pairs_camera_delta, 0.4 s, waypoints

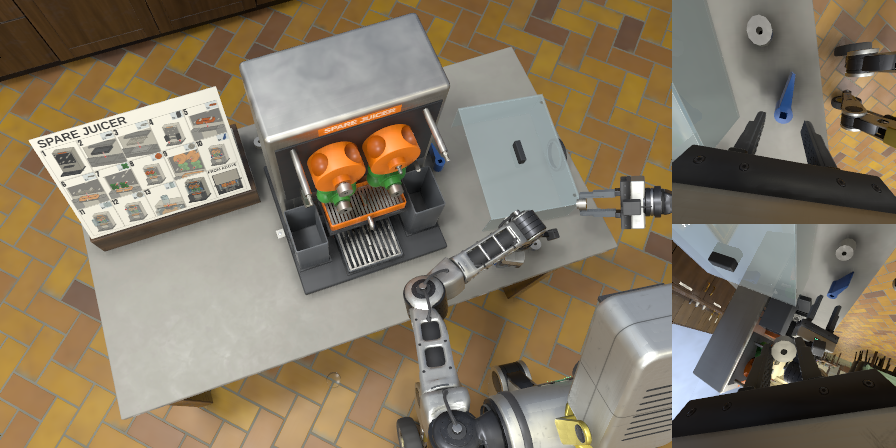R 578 -47 1282, -88 1 48, 17 94 29, 31. L 423 76 1414, 0 33 94, -14 93 -33, 50. Base. Camera 1430, 0 -33 -95

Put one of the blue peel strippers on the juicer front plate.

R: position x=-29 y=-12 z=-42 rotation rx=-24.9 ry=-17.0 rz=+15.9 grip=-10 | L: position x=-1 y=-1 z=+0 rotation rx=+0.2 ry=-0.1 rz=-0.3
